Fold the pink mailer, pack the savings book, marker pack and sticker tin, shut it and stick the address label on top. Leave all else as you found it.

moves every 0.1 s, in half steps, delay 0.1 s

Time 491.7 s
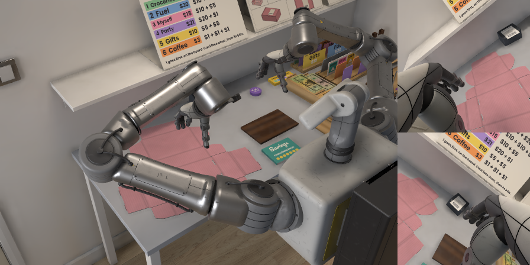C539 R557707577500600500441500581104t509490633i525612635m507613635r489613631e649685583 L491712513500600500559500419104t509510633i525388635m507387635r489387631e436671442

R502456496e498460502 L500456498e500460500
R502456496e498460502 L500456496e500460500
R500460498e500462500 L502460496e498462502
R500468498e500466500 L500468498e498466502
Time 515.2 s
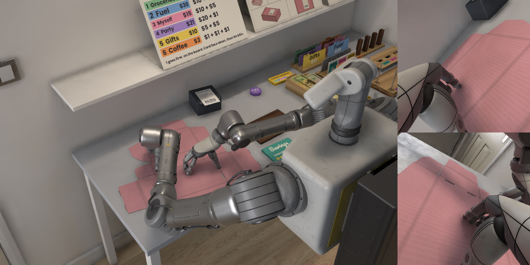C539 R495793554497600500401497485104t509490633i525612635m505613634r489613631e607740570 L449794572499600500515500401074t509510633i516386634m507453580r489457571e467751461

R536518453499490494500m502502501 L530520434500490498500i500503500
R539516447499490494500m502500502 L535520427502490498500i500505501
R539516447499490494500t500501500m502498502 L535522429502488498500i500507502
R539516449499490494500m502496502 L533522431500488498500i501508503
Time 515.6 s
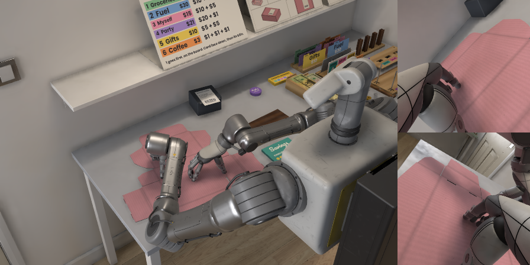C539 R501794545497600501402497478104t509489633i525612635m506618634r489613631e613743570 L455794560499600500522500402073t509509633i516387633m507453580r489457571e468759449

R539518449499488494500m502495502 L533522431500488498500i501509503
R539518449497488494500t500502501m502493502 L535524429502488498500t500501500i501512503
R539518447497488494500 L535524427502488498500i501513504
R539518447499488494500t500503501m503492502 L533524427500488498500i501513503
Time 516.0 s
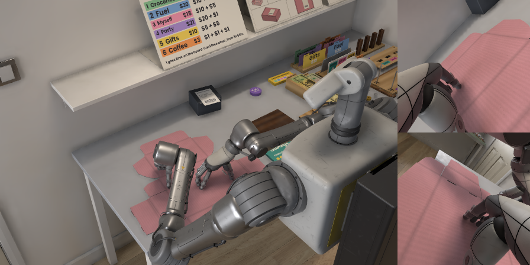C539 R509794535497600500404497471104t508488632i525612635m505617635r489613631e617744569 L461794547499600501529501404072t509509633i516389634m507453580r489457571e472765437

R539518449499488492500t501504501m503492502 L533524429498488498500i501513503
R539518449499490492500m503491503 L533524429500488498500
R530518463499492492500t501504501m503490503 L525522446
R518518480m503489503 L513524471498496498500
